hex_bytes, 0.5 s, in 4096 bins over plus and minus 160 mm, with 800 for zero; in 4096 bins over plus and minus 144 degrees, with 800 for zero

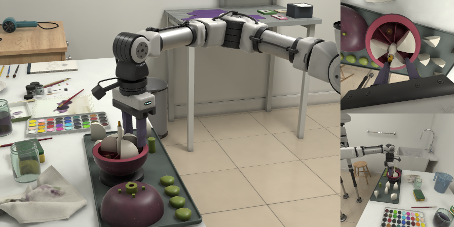R -90 474 1036, 0 100 1, -64 0 76, 41. Camera 568, 0 37 93, 100 1 0

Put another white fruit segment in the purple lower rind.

7FF8008138008008007CB
